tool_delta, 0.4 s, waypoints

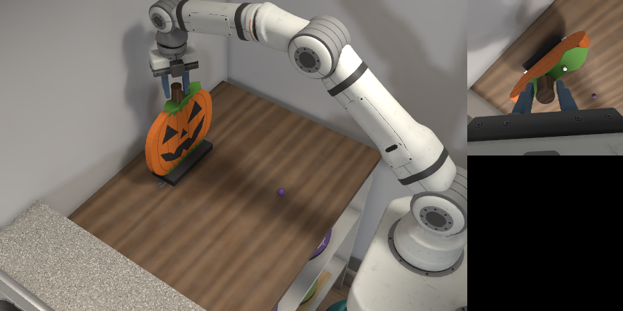R -142 905 1075, 0 100 0, 94 0 33, 37. Base. Camera 1168, 0 73 68, 100 0 0

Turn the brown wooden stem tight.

R500500500500500471480 B500500500
